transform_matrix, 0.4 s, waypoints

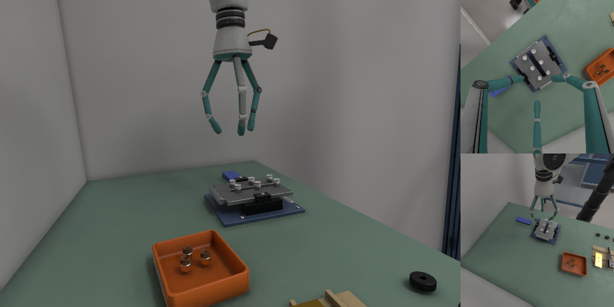R 491 -374 1052, 0 0 -100, 93 36 0, 70, tips 0 -42 200, 36 21 200, -35 20 200. Base. Camera 713 191 1111, -33 -92 -19, -94 35 -6
matrix: -0.359 0.933 0.002 0.491 0.933 0.359 0.004 -0.374 0.003 0.003 -1.000 1.052; gripper: 0.070; thumb: 0.000 -0.042 0.200; index: 0.036 0.021 0.200; middle: -0.035 0.020 0.200
base: 0.000 0.000 0.000

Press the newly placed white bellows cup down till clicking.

matrix: -0.360 0.933 -0.002 0.491 0.933 0.360 0.003 -0.375 0.004 0.000 -1.000 1.056; gripper: 0.110; thumb: 0.000 -0.062 0.200; index: 0.053 0.031 0.200; middle: -0.053 0.031 0.200
